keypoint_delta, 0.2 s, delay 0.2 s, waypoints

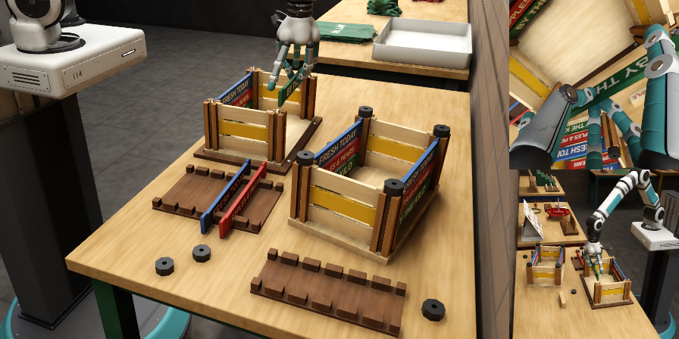R 106 369 1084, 0 100 2, 92 0 -38, 4, tips 0 -9 146, 92 -30 144, 6 9 146, -6 9 146, -97 -31 142. Base. Camera 558, 0 51 86, 100 0 0

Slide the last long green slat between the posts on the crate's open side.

R500512499504500500496500504t500522484i500500500m490483487r512483487l500500500 B500500500
